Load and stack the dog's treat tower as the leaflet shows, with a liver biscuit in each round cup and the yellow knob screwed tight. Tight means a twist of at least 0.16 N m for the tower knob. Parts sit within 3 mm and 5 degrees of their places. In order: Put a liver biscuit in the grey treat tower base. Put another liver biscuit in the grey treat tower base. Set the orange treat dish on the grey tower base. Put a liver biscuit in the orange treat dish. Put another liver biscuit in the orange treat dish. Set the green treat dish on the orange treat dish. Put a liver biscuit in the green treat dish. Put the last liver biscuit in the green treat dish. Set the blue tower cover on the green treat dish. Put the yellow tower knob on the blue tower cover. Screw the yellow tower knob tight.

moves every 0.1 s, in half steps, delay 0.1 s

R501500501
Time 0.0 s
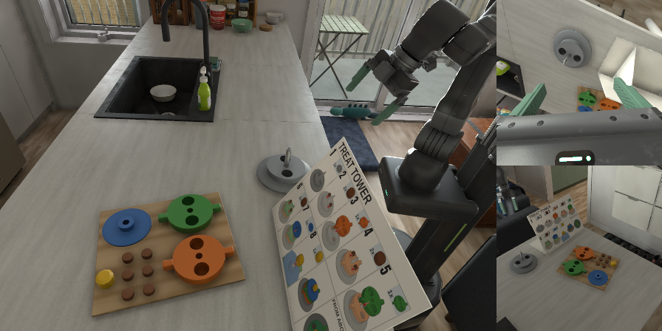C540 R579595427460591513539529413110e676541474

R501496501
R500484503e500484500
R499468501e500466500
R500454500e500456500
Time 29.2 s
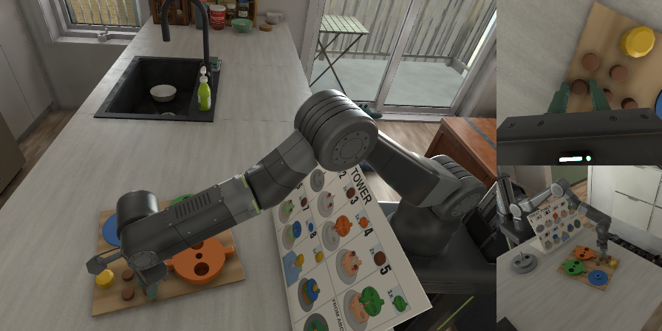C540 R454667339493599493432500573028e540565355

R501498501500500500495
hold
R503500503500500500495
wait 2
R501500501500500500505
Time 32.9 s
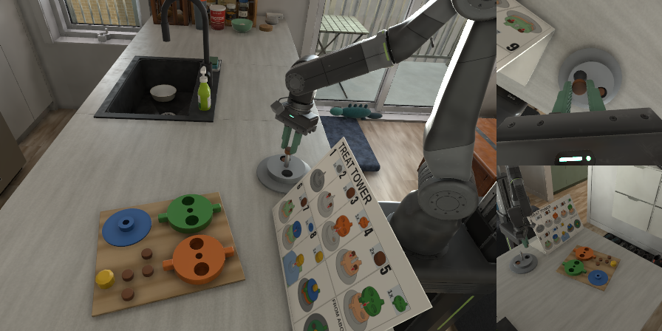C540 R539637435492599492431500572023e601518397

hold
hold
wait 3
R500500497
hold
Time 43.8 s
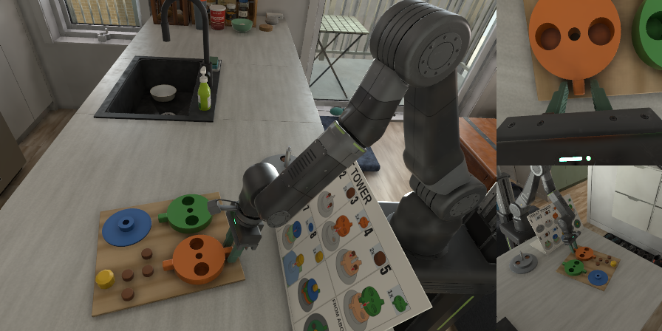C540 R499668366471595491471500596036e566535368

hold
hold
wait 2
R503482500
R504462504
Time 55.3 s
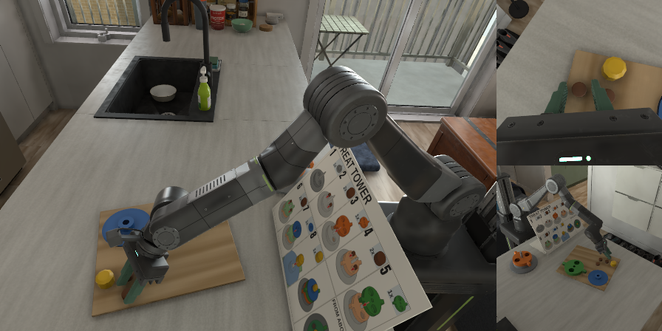C540 R443666336453582467443500582038e544558361

hold
R501498501500500500495
hold
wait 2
R501498501500500500495
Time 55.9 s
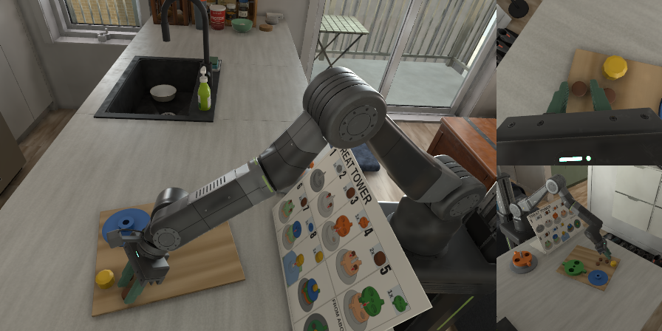C540 R443666336453582467443500582033e543558361

hold
R503498500500500500495
hold
R501498501500500500495
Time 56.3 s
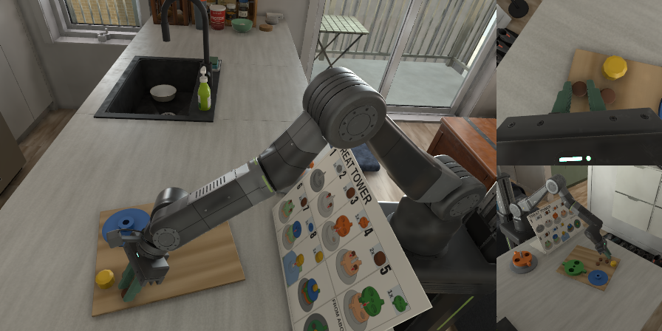C540 R443666336453582467443500582024e543558361

hold
R501498501500500500495
hold
hold
R503478503
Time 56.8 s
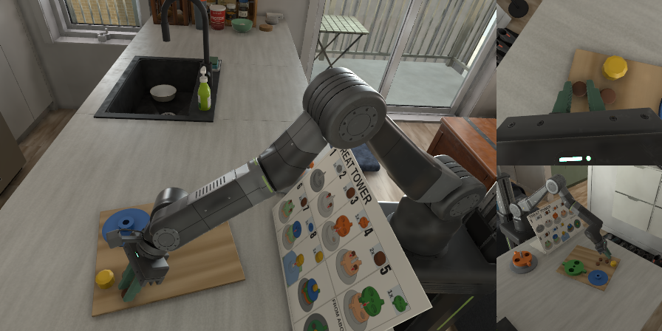C540 R443666336453582467443500582023e543559361

R506458508
R523444531500498500500
R541446556499496501500
R554458577499494501500
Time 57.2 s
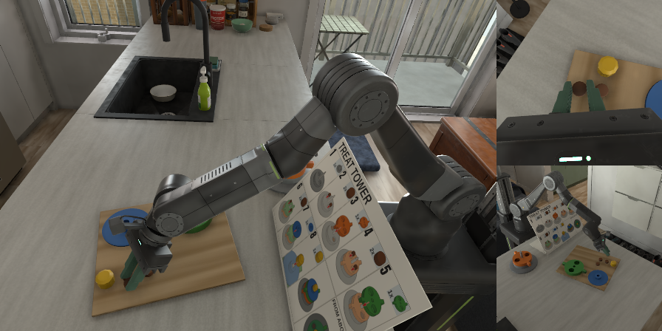C540 R446657340453582467442500581023e547553363

R561476587500492500500
R563484591501492499500
R564484592500492497500
R565484591499492499500
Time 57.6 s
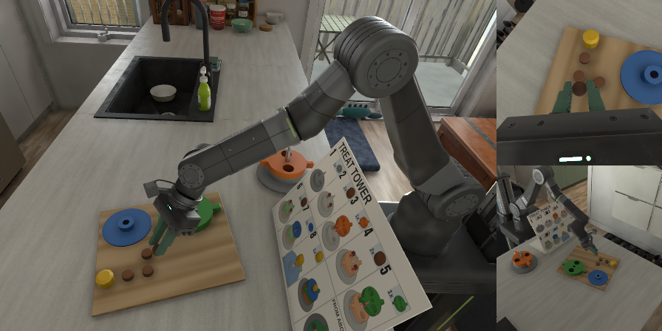C540 R459652359455582464438500578023e555543374

R567484589500492500500
R568484588501492499500
R568484588501492499500
R570484586500492500500
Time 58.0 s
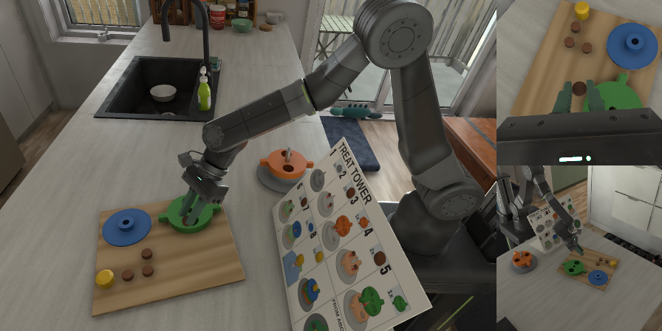C540 R473649378457582462433500574023e563535385

R570484586500492500500
R570484586500492500500
R571486585501492499500
R572486583501492499500
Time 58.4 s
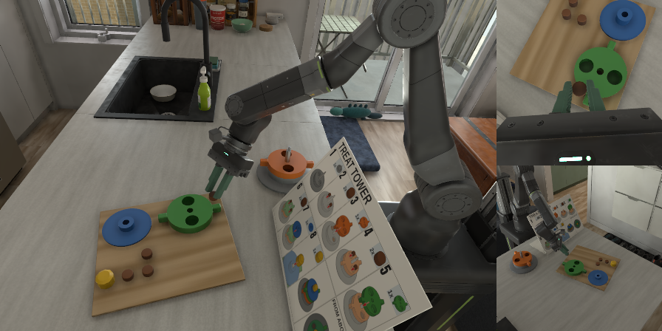C540 R488646397459582459429500570023e571530395

R572484583500492500500
R574484582500492500500
R575486581501492499500
R575486581501492499500
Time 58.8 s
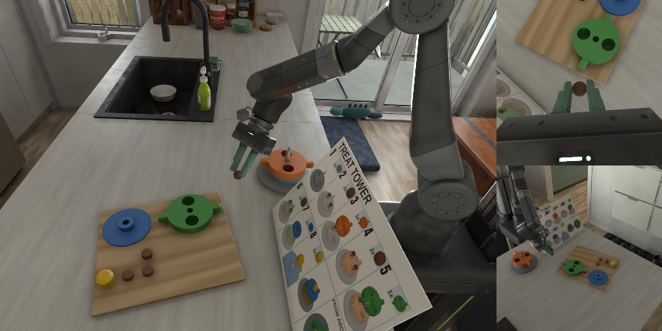C540 R504643415462582457425500566023e580527404

R575484581501492499500
R578484581500494500500
R578486578500492500500
R578486578500492497500
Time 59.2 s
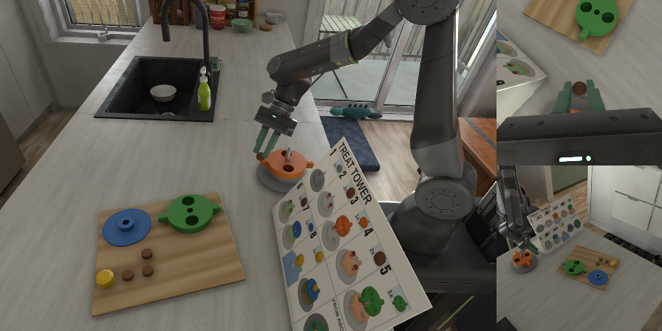C540 R520639432464581455421500562023e587525411

R575484578501492499500
R569486569501494499500
R562488560500494500500
R545492543
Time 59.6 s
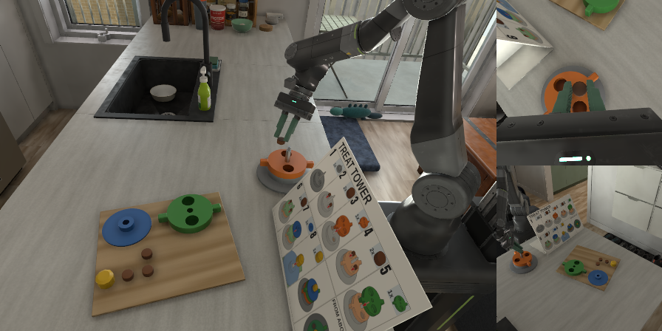C540 R536636448467582453418500558023e594525418

R527494526501496499500
R512496511501498499500
hold
R501500499
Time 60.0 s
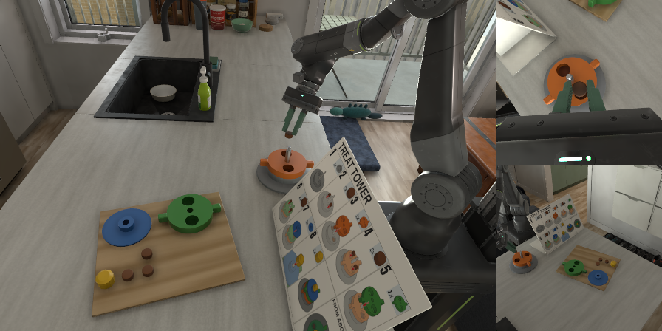C540 R541635454468582452417500556023e596525421

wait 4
R500500494
hold
hold
hold
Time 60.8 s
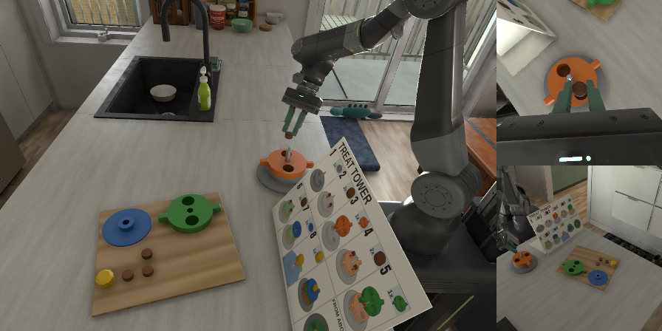C540 R541636453468582452417500556023e595525421

R501512499
R501530499
R500552497
R501566496
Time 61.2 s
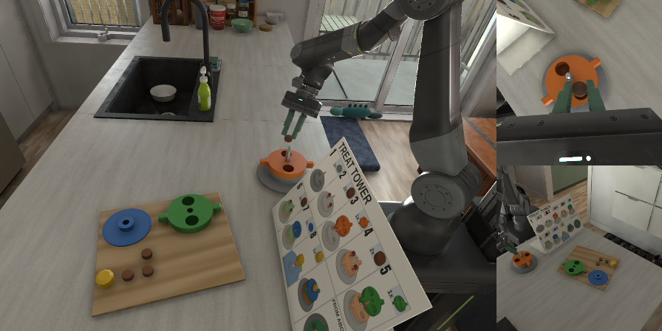C540 R541640454468582452417500556023e594526423

R503562497
R501548499
R501534499
R503524497
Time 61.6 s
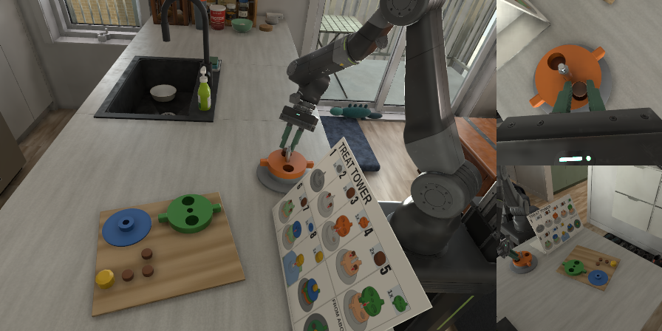C540 R541653453468582452417500556023e589531429

R503510497
R503502497500500500510
R500498497500500500508
hold
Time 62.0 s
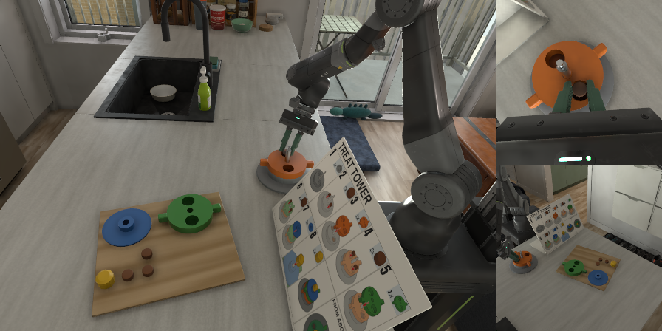C540 R541655453468582452417500556023e587532431

hold
hold
hold
hold
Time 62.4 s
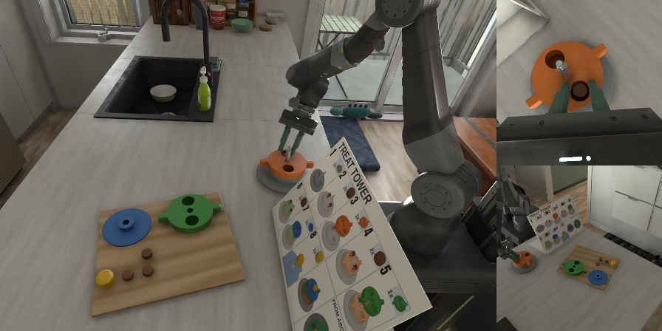C540 R541655453468582452417500556031e587533431

hold
R503496497500500500469
R501492496
hold
hold
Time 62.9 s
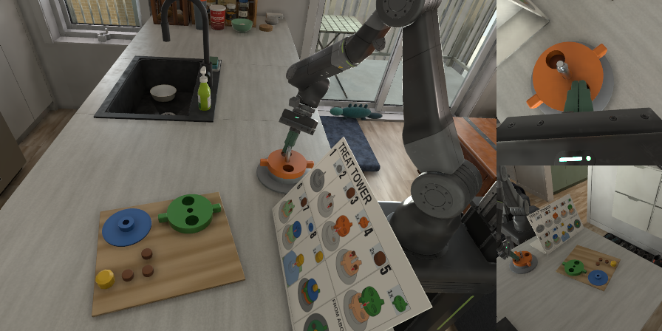C540 R541654453468582452417500556000e587532430

R501504499
R501508499
R501512499
R500512497
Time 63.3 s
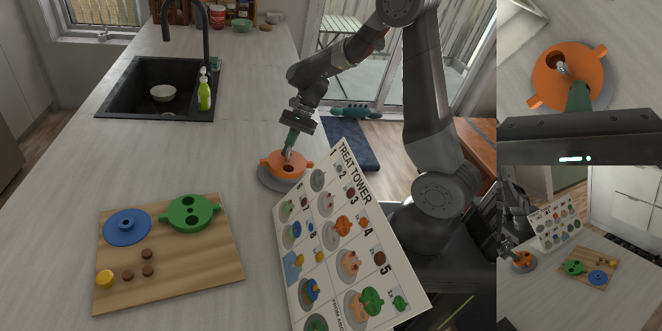C540 R541655453468582452417500556000e587533431

hold
R501502499
hold
R503502500
hold
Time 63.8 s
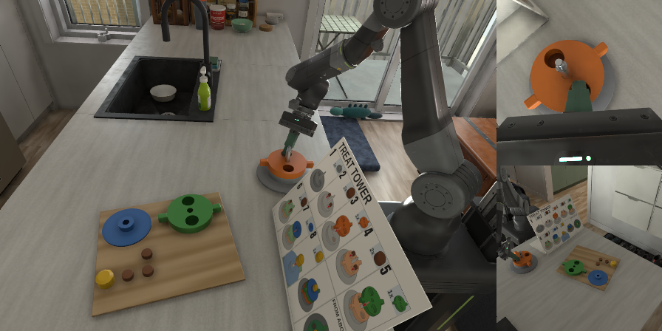C540 R541656453468582452417500556000e586533431

R503500500
R501490499
R501480499
R501474499
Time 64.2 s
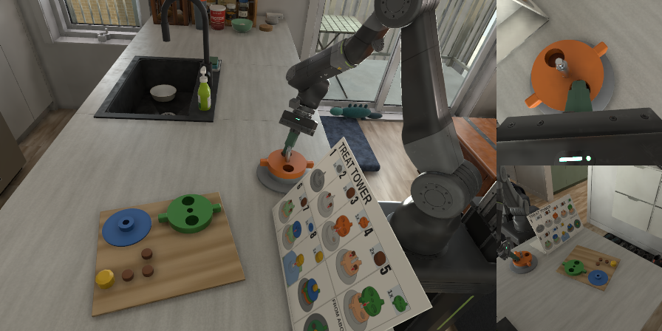C540 R541655453468582452417500556000e587533431

R501476499
R501484499
hold
hold
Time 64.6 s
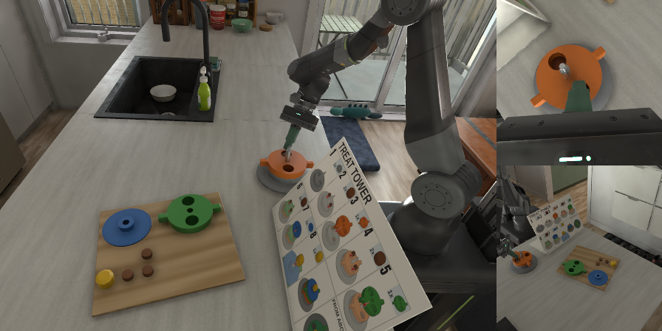C540 R541651453468582452417500556000e589531429

hold
R500480497
R493462493
R464458477503502497500
R434466462504504496500
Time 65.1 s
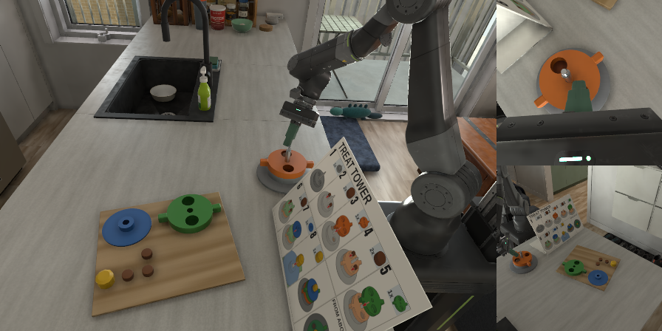C540 R539646453468582453417500556000e590529426

R413478449506506497500
R410488444507506496500
R410492438506506494500
R412494435506508494500
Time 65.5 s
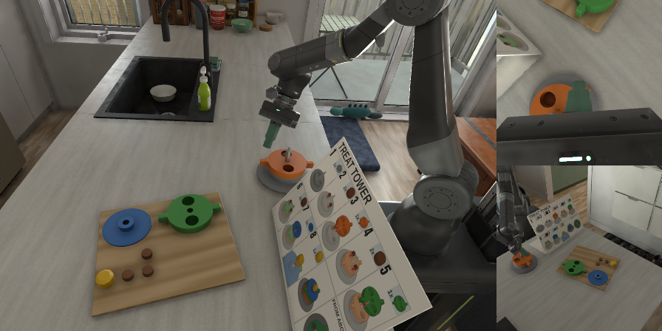C540 R521642442470585458420501559000e586528417

R415496432507508496500
R418498429506506497538
R422500425506506497500
R424502424507508496500
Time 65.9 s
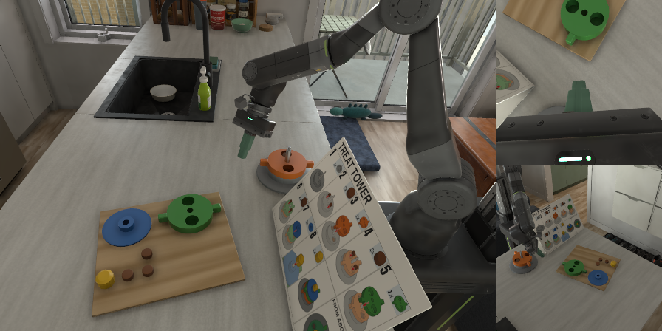C540 R502642427471588463423502563000e578529409

R428502419507508496500
R431504416504506496500
R435506415504506496500
R438508415507506496500
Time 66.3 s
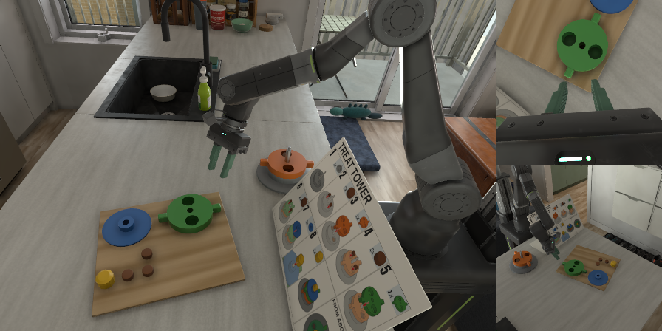C540 R486643410473591468426502567038e570531400

R440508412507506496500
R443510409506506494500
R446512406506508494500
R449512406506508497500
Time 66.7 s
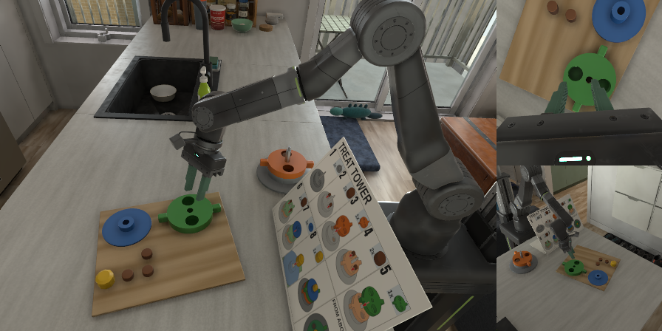C540 R473646391476594474430502571038e562536389

R449512406506506497500
R450512408506506497500
R449512406506506494500
R450512408506506494500
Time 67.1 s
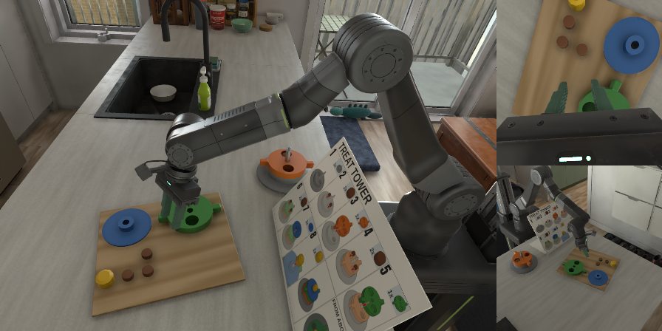C540 R461649370478595480433501575038e554543378

R456512416506506497500
R463510429504504499500
R474506450501504499500
R484504468501502499500
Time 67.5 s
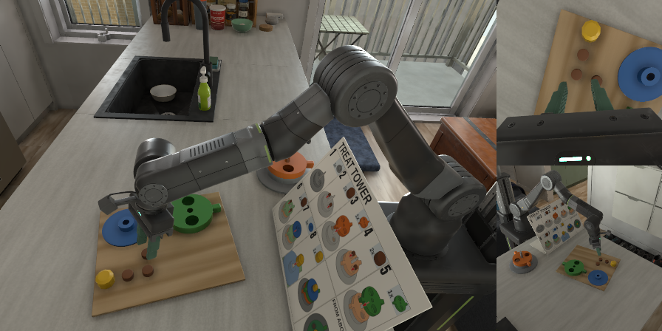C540 R452651353481597484436500577038e547552367

R493500485
hold
hold
hold
hold
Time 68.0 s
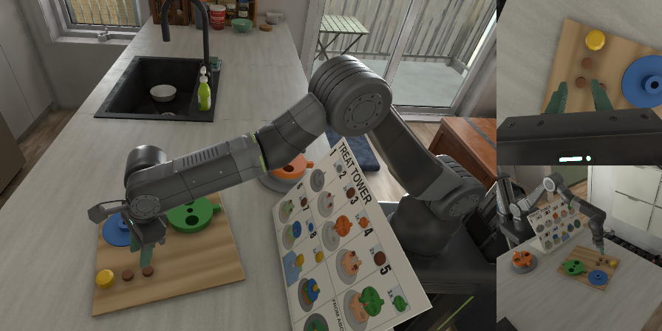C540 R450652350481597485437500577038e545555364

R503498503
R503498506
hold
R503498503
hold
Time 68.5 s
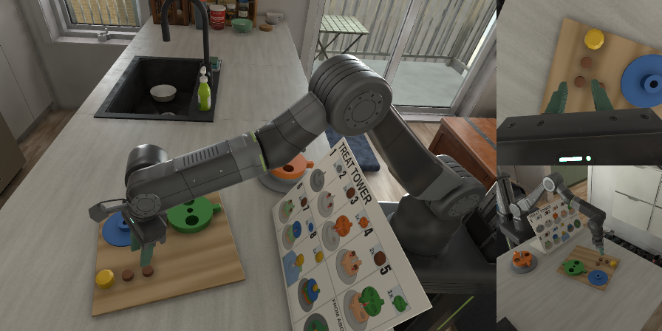C540 R450652350481597485437500577038e545555364

hold
R503514500
R503534500
R500554500
R500560500
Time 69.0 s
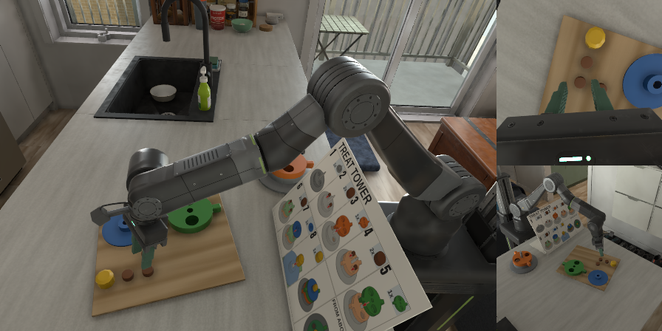C540 R450655350481597485437500577038e544556364

R501550501
R504532501
R504514501
hold
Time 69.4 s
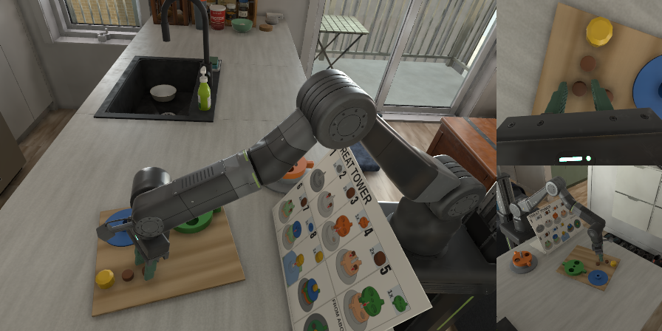C540 R450666350481597485437500577038e541561363

hold
R501498501500500500495
hold
hold
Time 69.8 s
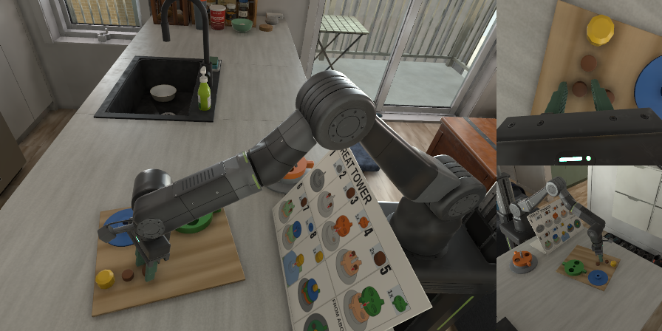C540 R450667350481597485437500577036e541561363

R501498501500500500495
hold
R503498500500500500495
hold
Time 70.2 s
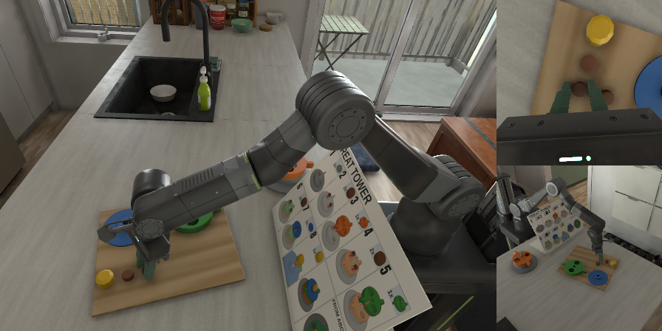C540 R450667350481597485437500577024e541561363

R501498501500500500495
R501498501
R501498501500500500495
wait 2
R501480501
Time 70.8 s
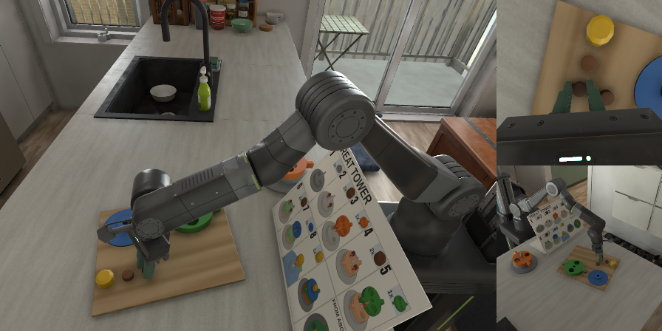C540 R450667350482597485437500577023e541561363

R506460506
R527444524
R547442543
R563454561499498501500
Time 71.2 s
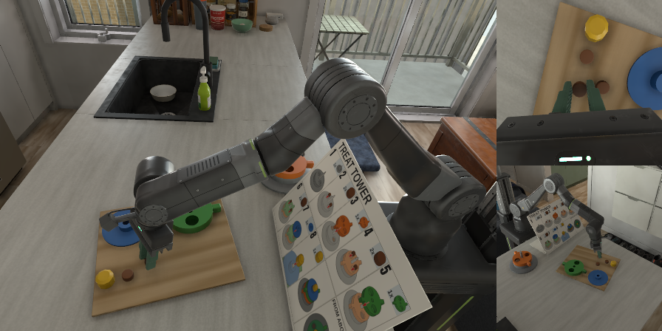C540 R454658353481597485437500577023e544556365

R575472572500496500500
R578482575
R579482573501498499500
R579482573501496499500
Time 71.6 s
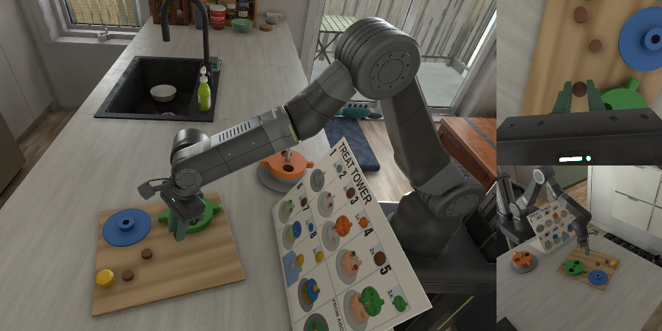C540 R469652368481597484435500576023e555543373

R579480573
R581480575499498499500
R579482573499498499500
R579482573501496499500
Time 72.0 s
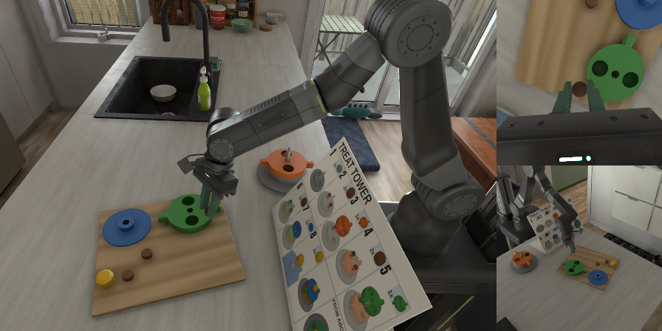C540 R486648384482597483434500575023e566533381

R579482573501496499500
R579480573
R579480573500498500500
R579482573500496500500
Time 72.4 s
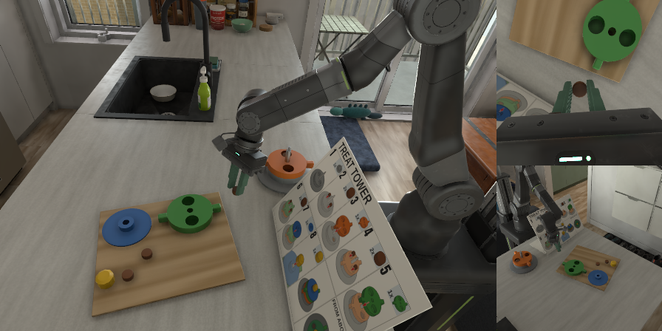C540 R503645400482597483432500573023e578526388

R578482572501496499500
R578482572
R579482573501498499500
R579482573500496500500
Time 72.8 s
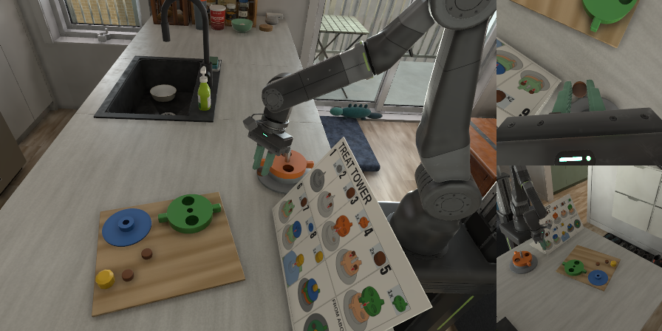C540 R520641416482597483430500572023e590521394

R576482571
R569484564501498499500
R559486554501498499500
R543488539501498499500
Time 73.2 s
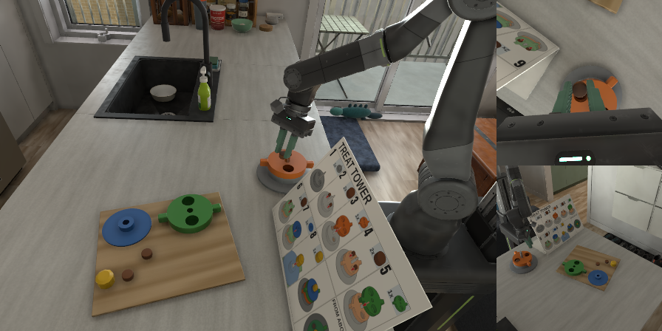C540 R535637431483597482429500570023e599519398

R529492525
R513496512
hold
hold
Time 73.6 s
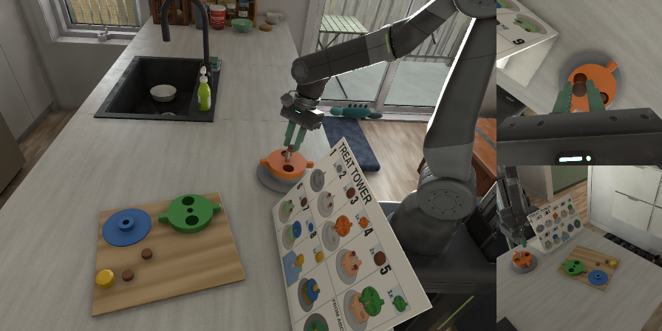C540 R540636436483597482428500570023e603518399

hold
R501500499
hold
R501500496
hold
R500500497
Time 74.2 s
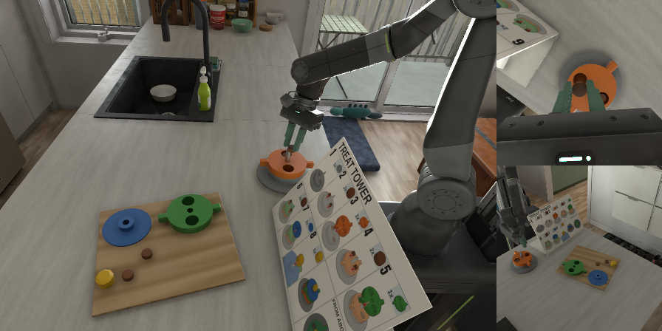C540 R540636435483597482428500570023e603518399

hold
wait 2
R501514499
R501532499
R503552500
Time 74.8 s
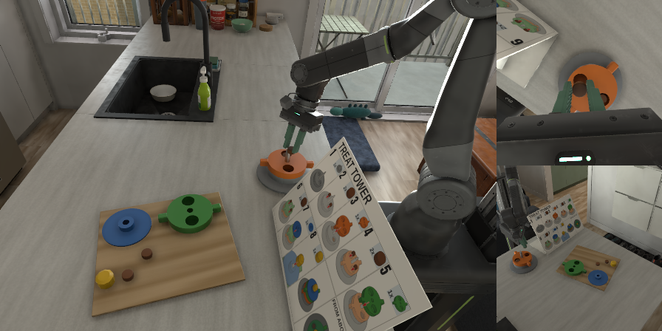C540 R540639435483597482428500570023e602518399

R503566500
R503562500
R501548499
R501534499
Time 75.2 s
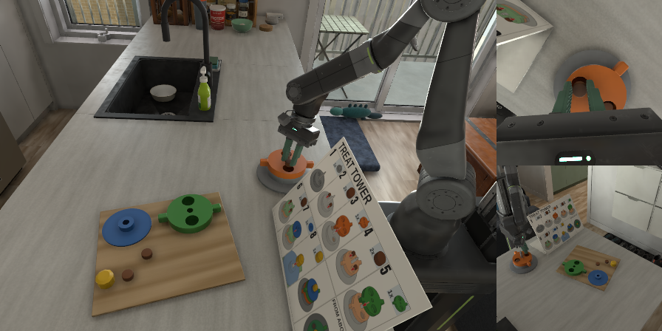C540 R540651435483597482428500570023e593521404

R501524499
R501512499
R501502499500500500510
R501498499500500500508
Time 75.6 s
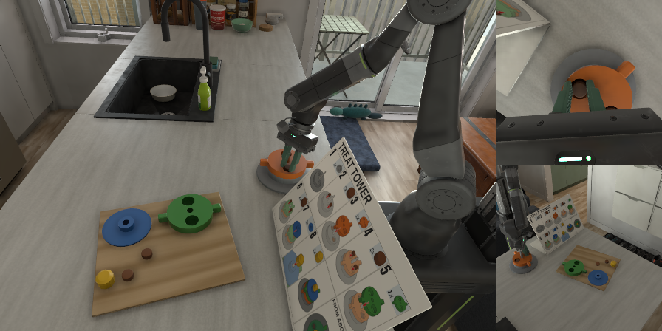C540 R541656435483597482428500570023e589523407

hold
hold
hold
hold
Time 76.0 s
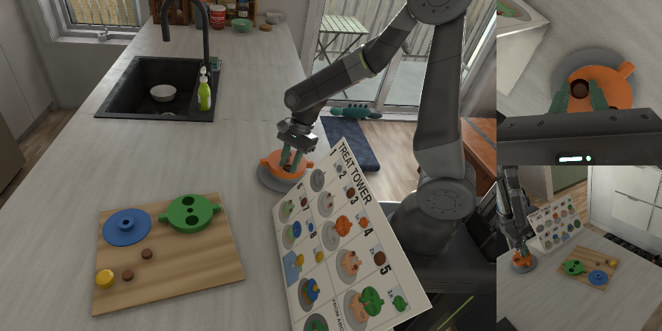C540 R541656435483597482428500570031e589523407

hold
hold
R503494500500500500469
R503490503
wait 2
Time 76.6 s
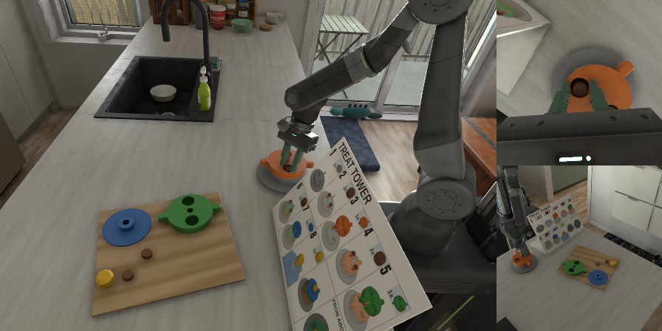C540 R541655436483597482428500570025e590523406

R501506499
R501510499
R501512499
R501512499
